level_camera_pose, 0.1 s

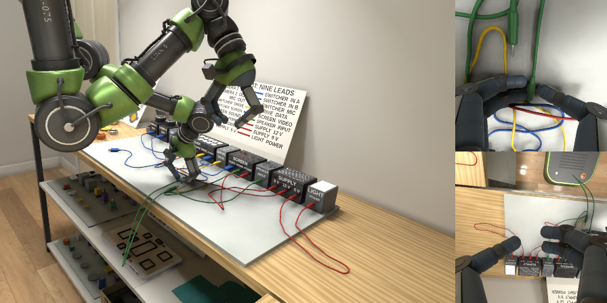R 16 171 658, -1 100 0, -82 -1 58, 25, tips 0 -22 130, 12 20 131, -12 21 131. L -115 434 940, 0 100 0, -84 0 55, 13, tips 0 17 129, 12 -14 130, -12 -13 131. Base. Camera 447, 2 33 95, 100 -7 0
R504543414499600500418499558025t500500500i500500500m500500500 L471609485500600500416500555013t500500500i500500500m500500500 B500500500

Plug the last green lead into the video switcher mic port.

L472609485500600500416500555004t500495500i500505500m500505500
